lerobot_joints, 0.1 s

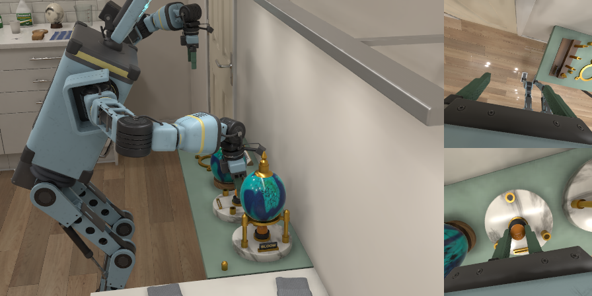R joints 125 77 -106 105 85 -74 29, 481 -457 870, 13 0 -99, -1 -100 0, 29. L joints 142 62 -89 112 -71 106 -128, 435 319 1078, 0 0 -100, 0 -100 0, 110. Torso joints 391. Base. Camera 176 -1940 1694, 15 90 -41, 99 -17 -1
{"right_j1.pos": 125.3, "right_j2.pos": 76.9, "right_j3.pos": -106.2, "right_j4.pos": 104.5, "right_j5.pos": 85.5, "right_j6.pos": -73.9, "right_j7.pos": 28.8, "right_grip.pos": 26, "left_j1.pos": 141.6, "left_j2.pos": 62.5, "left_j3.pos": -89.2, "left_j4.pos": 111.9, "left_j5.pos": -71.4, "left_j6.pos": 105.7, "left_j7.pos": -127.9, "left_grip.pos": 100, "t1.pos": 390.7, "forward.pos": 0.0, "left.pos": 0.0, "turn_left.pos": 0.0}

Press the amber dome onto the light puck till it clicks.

{"right_j1.pos": 124.6, "right_j2.pos": 76.7, "right_j3.pos": -106.4, "right_j4.pos": 104.4, "right_j5.pos": 85.1, "right_j6.pos": -73.1, "right_j7.pos": 28.9, "right_grip.pos": 0, "left_j1.pos": 141.6, "left_j2.pos": 62.5, "left_j3.pos": -89.2, "left_j4.pos": 111.9, "left_j5.pos": -71.4, "left_j6.pos": 105.7, "left_j7.pos": -127.9, "left_grip.pos": 100, "t1.pos": 390.7, "forward.pos": -0.1, "left.pos": -0.1, "turn_left.pos": 0.0}
